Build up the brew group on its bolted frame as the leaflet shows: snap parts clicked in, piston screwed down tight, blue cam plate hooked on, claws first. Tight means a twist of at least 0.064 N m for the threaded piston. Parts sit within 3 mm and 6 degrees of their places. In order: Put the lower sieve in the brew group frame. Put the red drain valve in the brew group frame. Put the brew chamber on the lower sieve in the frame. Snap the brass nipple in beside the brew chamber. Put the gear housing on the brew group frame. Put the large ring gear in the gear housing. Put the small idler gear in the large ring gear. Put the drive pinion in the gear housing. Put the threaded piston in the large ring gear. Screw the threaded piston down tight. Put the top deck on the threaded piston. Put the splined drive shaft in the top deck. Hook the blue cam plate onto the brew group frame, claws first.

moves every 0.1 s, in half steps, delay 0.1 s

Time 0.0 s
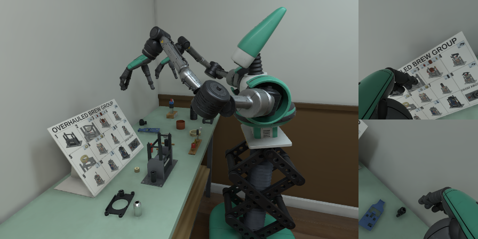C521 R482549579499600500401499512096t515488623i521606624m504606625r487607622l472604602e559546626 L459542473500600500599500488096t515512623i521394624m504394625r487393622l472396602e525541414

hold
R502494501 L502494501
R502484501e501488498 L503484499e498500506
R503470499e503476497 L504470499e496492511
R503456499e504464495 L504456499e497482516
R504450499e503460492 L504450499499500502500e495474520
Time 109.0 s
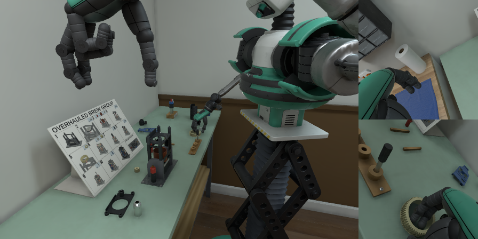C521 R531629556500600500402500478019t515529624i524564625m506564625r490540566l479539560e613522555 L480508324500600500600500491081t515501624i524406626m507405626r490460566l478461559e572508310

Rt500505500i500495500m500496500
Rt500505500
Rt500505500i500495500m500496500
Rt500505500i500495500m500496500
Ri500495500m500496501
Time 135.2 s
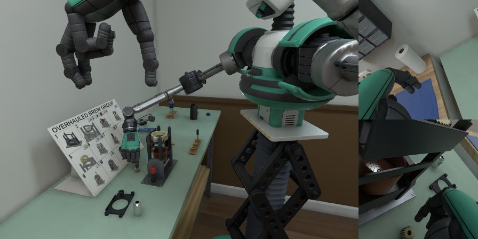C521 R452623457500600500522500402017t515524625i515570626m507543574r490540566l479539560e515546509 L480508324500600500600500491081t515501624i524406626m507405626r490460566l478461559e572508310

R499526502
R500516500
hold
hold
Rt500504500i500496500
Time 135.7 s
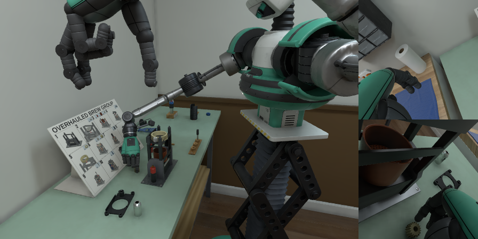C521 R452628457501600500522500402017t515524625i515570626m507543574r490540566l479539560e515547504 L480508323500600500600500491081t515501624i524406626m507405626r490460566l478461559e572508310

Rt500507500i500494500
Ri500494500
Rt499506500i500494500
Rt499506500i500494500
Rt500502499i500497499
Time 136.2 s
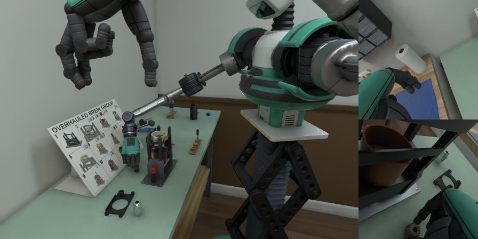C521 R452628457500600500522500402007t515531625i515563626m507543574r490540566l479539560e515547504 L480508323500600500600500491081t515501624i524406626m507405626r490460566l478461559e572508310

Rt501505498i501494498l500500499
Rt502510497i502490497m500500497r500500497l500500497
Rt501510497l501500497
Rt501510497m500500497r500500497
Rm500500497r500500497l501501497
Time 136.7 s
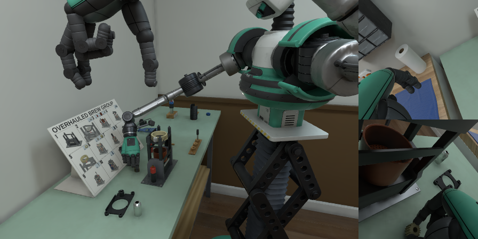C521 R452628457500600500522500402005t515532624i516561626m507543571r490540563l479539557e515547504 L480508323500600500600500491081t515501624i524406626m507405626r490460566l478461559e572508310

Ri501491497m500500497
hold
Rm500500497r500500497l500500498
R502484501500504500500
R504456501500510500500m500500497r500501497l500500498
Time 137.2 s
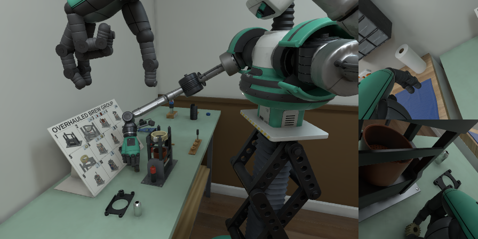C521 R452628457500600500522500402005t515532624i516561626m507543567r490540560l479540554e515547504 L480508323500600500600500491081t515501624i524406626m507405626r490460566l478461559e572508310

R507434505499522502500
R513428506497532501500t502509498m500500497r500501498l500501499e522474595
R516432508498538499500e526470590
R517434506496538499500e526470577
R518438504496538499500m500502499r500501499l500501499
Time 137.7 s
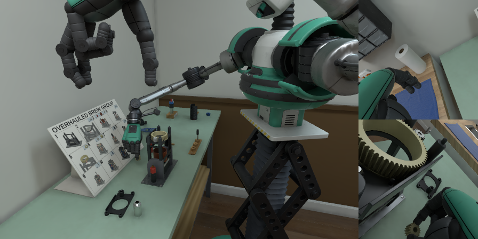C521 R454613459500600500498500400005t516532624i516561625m507543563r490541557l478541552e519542523 L480508324500600500600500491081t515501624i524406626m507405626r490460566l478461559e572508310

R516436503498540499500
R516438503499540497500
R517438506499540497500r499502499
R516438508498538499500
R515438505498538499500
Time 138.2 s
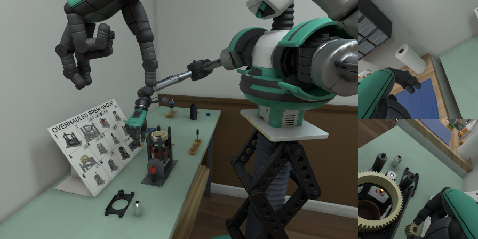C521 R458597460500600498465498406006t516532624i516561625m507545563r490542556l478541551e525535538 L480508323500600500600500491081t515501624i524406626m507405626r490460566l478461559e572508310

R515438505498540499500
R515438505498540499500
R517440506499540497500
R517442506501540498500
R519446507500540500500e513474517
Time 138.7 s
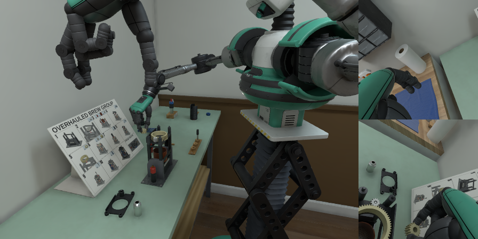C521 R462582461499600497435497424006t516532624i516561625m507545563r490543556l478541551e531528546 L480508323500600500600500491081t515501624i524406626m507405626r490460566l478461559e572508310

R521454507500540500500
R526468509498538499500
R532484511498538499500
R538498513500540500500
R538502513500540500500
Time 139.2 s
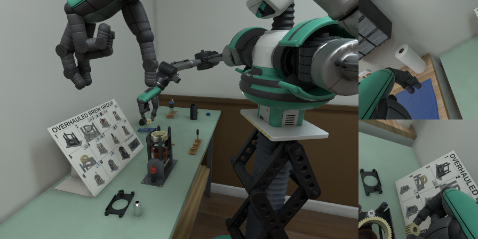C521 R469573464497600497414496450006t516532624i516561625m507545563r490543556l478541551e535524551 L480508323500600500600500491081t515501624i524406626m507405626r490460566l478461559e572508310

R540506514500540500500
R538506513500540500500
R537520511500536500500
R526536509500528500500
R519540507501518498500
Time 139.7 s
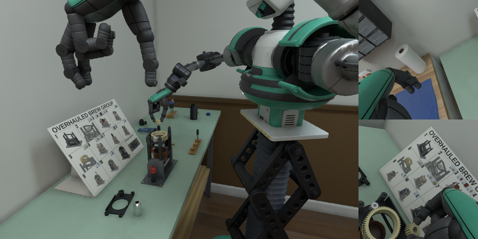C521 R478576467496600497402495481006t516532624i516561625m507545563r490543556l478541551e538525552 L480508323500600500600500491081t515501624i524406626m507405626r490460566l478461559e572508310

R508522503
hold
R500500500
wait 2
R500502500503500499500
R498504499506500496500
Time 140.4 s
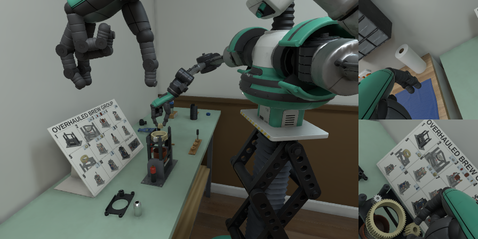C521 R479580468496600498401496486006t516532624i516561625m507545563r490543556l478541551e538528552 L480508323500600500600500491081t515501624i524406626m507405626r490460566l478461559e572508310

R498508499
R498510499
R500514500
R500516500
R502522501
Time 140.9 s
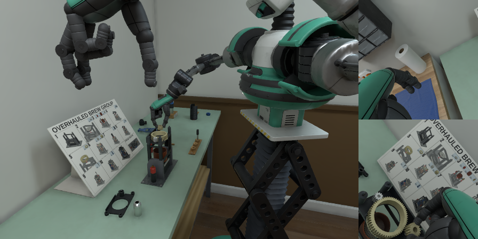C521 R479583468498600500401498486006t516532624i516561625m507545563r490543556l478541551e537529551 L480508323500600500600500491081t515501624i524406626m507405626r490460566l478461559e572508310

R503524499
R500516500e498500499
R500506500
hold
hold
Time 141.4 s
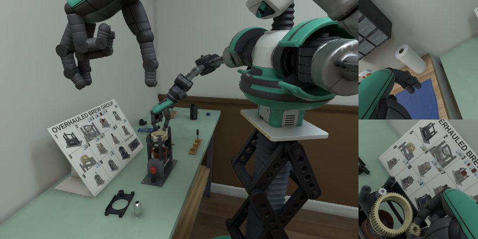C521 R479587468498600500401498486006t516532624i516561625m507545563r490543556l478541551e537529551 L480508323500600500600500491081t515501624i524406626m507405626r490460566l478461559e572508310

hold
Rt500505499i500496499
Rt500499500i500499500
Ri500501500
Rt500498500i500502500
Rt500498500i500502500
Rt500497500i500503500
Rt500496500i500503500m500498503r500499504l500499503
Rm500499503
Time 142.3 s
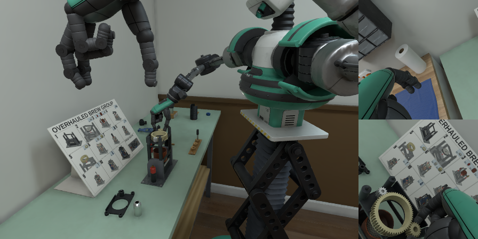C521 R479587468498600500401498486011t515529625i515565626m507545563r490543556l478541551e537529551 L480508323500600500600500491081t515501624i524406626m507405626r490460566l478461559e572508310

Ri500503500m499500506r500498507l501498506
Ri499503500m499500505
Rt499497500i499504500r500501503l500500503
Rt500496500m500500502r500500502l500500502
Rt500496500i499505500m500500502r500500502
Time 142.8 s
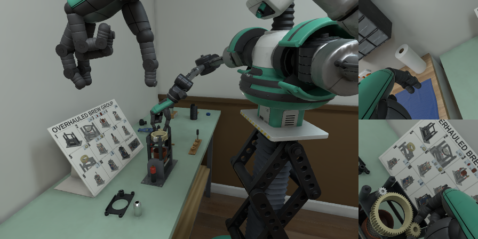C521 R479587468498600500401498486011t515529624i516565625m506544569r490541563l478540557e537529551 L480508323500600500600500491081t515501624i524406626m507405626r490460566l478461559e572508310

Rt500495501m500500502r500499503
Ri499505501m500500502r500500501l501500501
Rt499494501m500500502r500499501
Ri498506502m500500502
R500498500m500500502
R499484502t499493501m500500502
R499470502t500493501i499507501
R499458502i499506500
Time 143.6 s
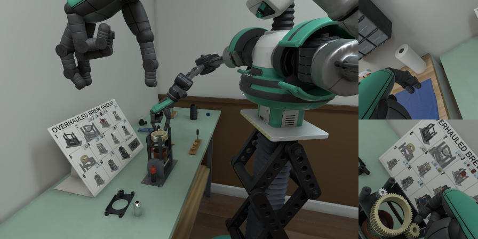C521 R479585468498600500401498486016t514525625i514568626m506543574r490540566l479539559e537529551 L480508323500600500600500491081t515501624i524406626m507405626r490460566l478461559e572508310

R500456500t501501500i500501500
R500470500t501504499i501497499
R500488500i501496499
hold
Rt500501500i500498500
hold
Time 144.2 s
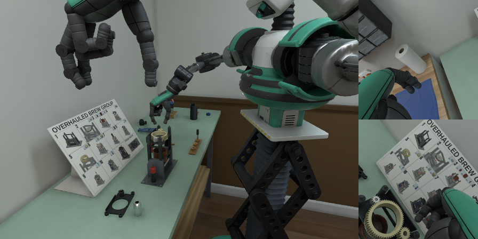C521 R479578468498600500401498486015t515526624i515568625m506544574r490540566l479539559e537527551 L480508323500600500600500491081t515501624i524406626m507405626r490460566l478461559e572508310

Rt500499501i500501501m500500501
Rt500491502i500511502m499501512
Rt499478502i501523502m498513534
Rt500468499i504531499m499543547
Rt500470497i507526497m500555539
Ri507516496m502549517
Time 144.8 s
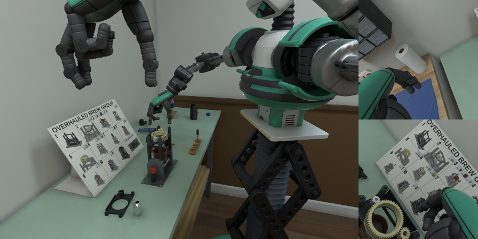C521 R479578468498600500401498486065t515501626i517595627m504567617r490540566l479539559e537527551 L480508323500600500600500491081t515501624i524406626m507405626r490460566l478461559e572508310

Rm502528502
hold
hold
Ri501504499
hold
hold
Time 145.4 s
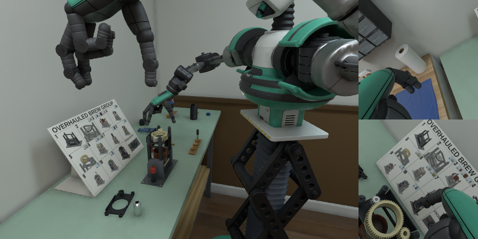C521 R479578468498600500401498486096t515488623i523602625m506606625r490540566l479539559e537527551 L480508323500600500600500491081t515501624i524406626m507405626r490460566l478461559e572508310

hold
hold
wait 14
R504490544t500507502i500497501m500497501
R509484590502502501500t500512501i500492501m500492500
R514478619t500516501i500488501m500488500
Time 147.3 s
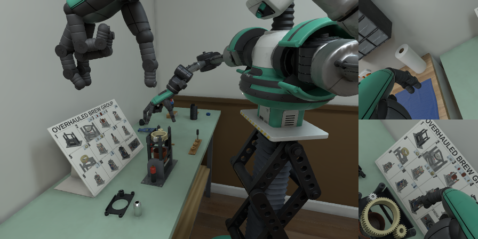C521 R479577473498600500401498486096t515491624i524603625m507605625r490540566l479539559e538526553 L480508323500600500600500491081t515501624i524406626m507405626r490460566l478461559e572508310

R514480619500502500500t500512500m500489500
R512478618t500504500m500489500
R512480617501502498500t500503500i500495499m500495500
R511480614501504498500i500498499m500495500
R511480614i500497500
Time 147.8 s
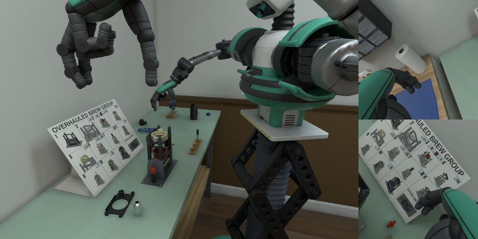C521 R482573500498600501401498488071t515504624i524591626m506590625r490540566l479539559e565511565 L480508324500600500600500491081t515501624i524406626m507405626r490460566l478461559e572508310

R512480617500504500500t500504500i500501500e585460498
R514482617t500513499i500495500m500494499r500501498l500500499e580468494
R519484617500506500500t500503500i500499500m500498500r500501500l500500501
R521488615500508500500t500497500i500499500m500501500r500500501
R526492615501510498500i500501500r500500501
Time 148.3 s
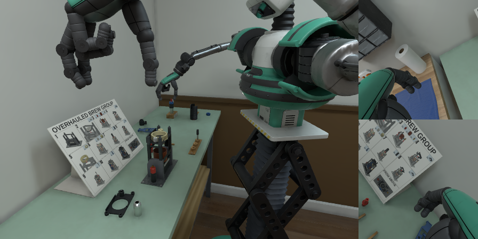C521 R486568531498600501400498492058t515513624i524587626m506585625r490541565l479539559e586501565 L480508324500600500600500491081t515501624i524406626m507405626r490460566l478461559e572508310

R530496614501510498500
R535502612500514500500e548484485
R540508611502518501500e541490485
R542516610500522500500e534492487
R545524607501528498500e527492488
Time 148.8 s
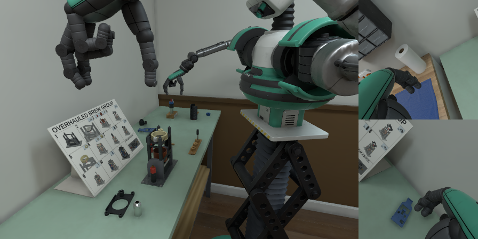C521 R494568560499600502400499504065t515507624i524587626m506587625r490541566l479539560e598495561 L480508323500600500600500491081t515501624i524406626m507405626r490460566l478461559e572508310

R547530603500534500500
R550536600500536500500
R552540599500538500500
R553542597501540498500
R553542597501542498500
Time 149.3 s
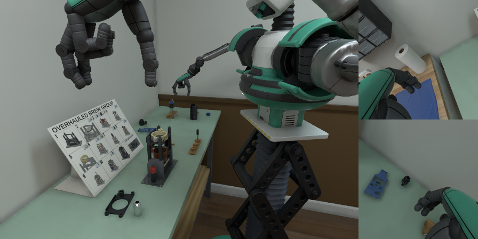C521 R506577586499600501406499533065t515507624i524587626m506587625r490541566l479539560e603493559 L480508323500600500600500491081t515501624i524406626m507405626r490460566l478461559e571508310

R551542596500540500500e496512505
R551542598500540500500
R551542598500540500500
R552544594500540500500
R551546592500538500500
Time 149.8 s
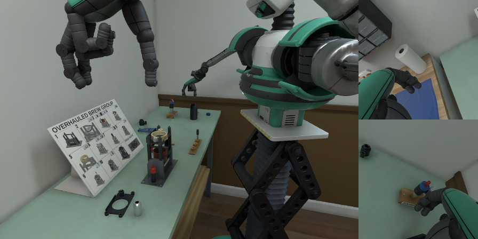C521 R519588610500600499423500564065t515507624i524587626m506587625r490541566l479539560e602495560 L480508324500600500600500491081t515501624i524406626m507405626r490460566l478461559e572508310

R541554578503534499500
R531558562503526499500
R516542533
R506516513500506500500
hold
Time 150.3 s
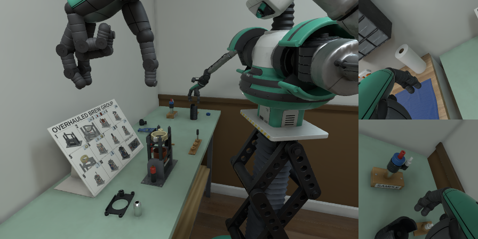C521 R527600625500600500438500579065t515507624i524587626m506587625r490541566l479539560e594500563 L480508324500600500600500491081t515501624i524406626m507405626r490460566l478461559e572508310

R500498500
hold
hold
R496512494
R493524489500498500500
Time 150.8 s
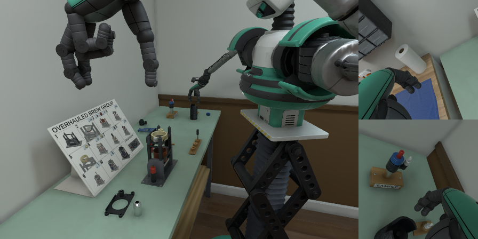C521 R527600625500600500439500579065t515507624i524587626m506587625r490541566l479539560e594501563 L480508323500600500600500491081t515501624i524406626m507405626r490460566l478461559e572508310

R493530491
R497526497
R500526500
R500524500
hold
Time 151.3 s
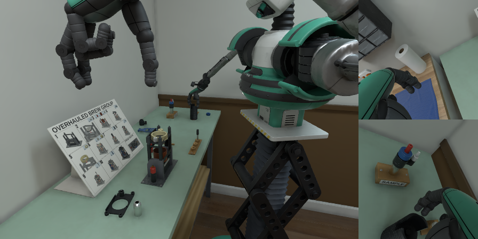C521 R526606624500600500438500579065t515507624i524587626m506587625r490541566l479539560e591503564 L480508323500600500600500491081t515501624i524406626m507405626r490460566l478461559e572508310

hold
R502500501
Rt500503500i500498500m500497500
Rt500506500i500496500m500495500
Ri500496500m500495500
Rt500505500i500495500m500495500
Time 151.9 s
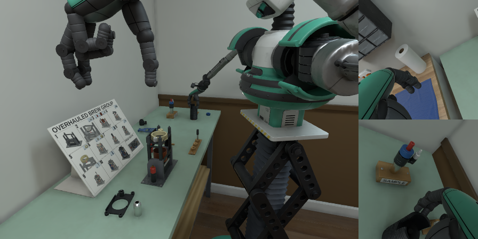C521 R526608624500600500439500579061t515509624i524586626m506585625r490541566l479539560e590504564 L480508323500600500600500491081t515501624i524406626m507405626r490460566l478461559e572508310

Rt500504500i500495500m500495500
Rt500504500i500495500m500495500
Rt500504500i500495500m500495500
Rt500499500i500495500m500501500
Ri500495500m500501500
Rt500504500i500498500m500497500l500500499
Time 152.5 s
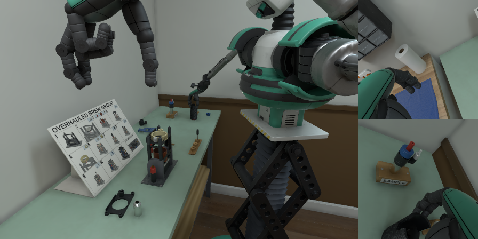C521 R526608624500600500439500579049t515514625i524577626m506579626r490541566l479539560e590504564 L480508323500600500600500491081t515501624i524406626m507405626r490460566l478461559e572508310

Rt501514498i500496499m500492498r500500498l500500498
Rt502523496i499492498m500489497r500500497l501500497
Rt502523496i499490498m500490497
Rt501523495i499489498m500488497r500500497l501501497
Rr500500497
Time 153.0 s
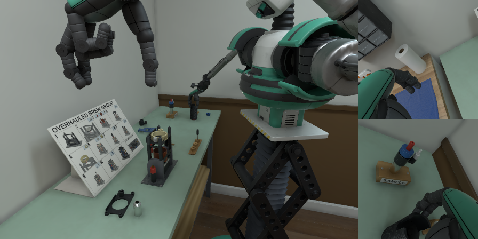C521 R526608624500600500439500579046t516516624i524576625m506578625r490540564l479539557e590504564 L480508324500600500600500491081t515501624i524406626m507405626r490460566l478461559e572508310

Rl500500498
Rt501522496r500500497l500500498
hold
R498484493500496500500r500501497l500501498
R494458481500488500500e528482493
R491440465500476500500r500501498l500501498
